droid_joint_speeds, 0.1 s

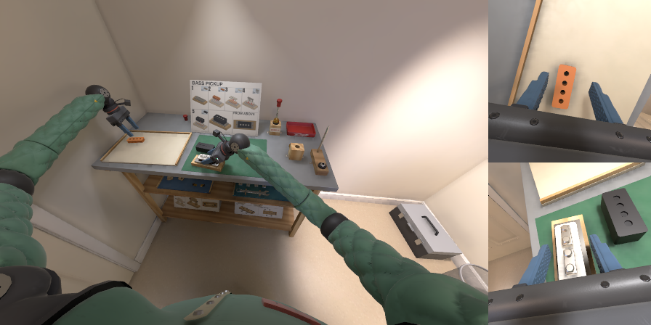R joints 39 10 -53 102 -123 63 -19, 701 258 47, 13 80 -59, 99 -16 0, 60. L joints 52 60 -38 67 -96 95 -82, 829 707 83, 5 -31 -95, -99 -17 0, 62. Torso joints 725. Base. Camera 144 16 604, 70 7 -71, 11 -99 0

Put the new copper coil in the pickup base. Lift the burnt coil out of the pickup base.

[0.00, 0.00, 0.00, 0.00, 0.00, 0.00, 0.00, 0.46, -0.09, -0.07, 0.20, -0.02, -0.13, 0.08, -0.03, 0.43, 0.004, 0.000, 0.000, 0.00]
